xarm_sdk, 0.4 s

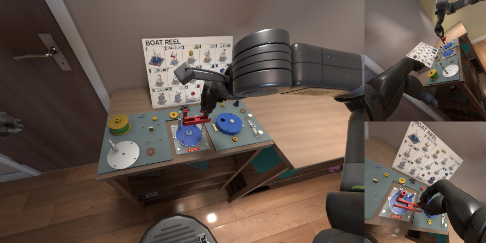R 418 -165 187, 6 2 -100, 98 -20 5, 2, tips 15 38 124, 24 54 125, 6 57 126, -10 43 56, -22 42 51. L 388 345 186, 21 -45 -87, -37 78 -50, 96, tips 15 12 123, 21 -106 124, 4 -106 125, -13 -107 122, -28 -104 102. Base. Head -13 40. Camera 156 -18 461, 63 -17 -76, -22 -97 4
right.set_servo_cartesian([417.8, -164.7, 187.2, 177.1, -1.8, 78.8])
right.set_gripper_position(14)
right.move_thumb(15.4, 38.5, 124.0)
right.move_index(24.1, 53.6, 125.0)
right.move_middle(6.4, 56.6, 125.8)
right.move_ring(-10.2, 43.4, 55.8)
right.move_little(-21.9, 41.8, 51.1)
left.set_servo_cartesian([388.4, 345.1, 185.8, -149.9, 0.0, -154.9])
left.set_gripper_position(850)
left.move_thumb(15.1, 12.0, 123.1)
left.move_index(21.1, -105.7, 124.2)
left.move_middle(4.0, -106.2, 125.3)
left.move_ring(-12.5, -106.9, 121.6)
left.move_little(-28.1, -104.4, 102.2)
base.move(0.0, 0.0, 0.0)
head.move(-13.0, 40.0)

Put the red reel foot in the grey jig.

right.set_servo_cartesian([417.3, -164.8, 180.3, 177.2, -0.8, 78.3])
right.set_gripper_position(0)
right.move_thumb(16.3, 50.8, 119.9)
right.move_index(22.1, 49.0, 123.1)
right.move_middle(5.8, 48.1, 122.0)
right.move_ring(-10.3, 43.7, 55.5)
right.move_little(-21.5, 41.8, 51.3)
left.set_servo_cartesian([388.2, 345.1, 186.0, -149.9, 0.1, -154.9])
head.move(-13.2, 39.9)
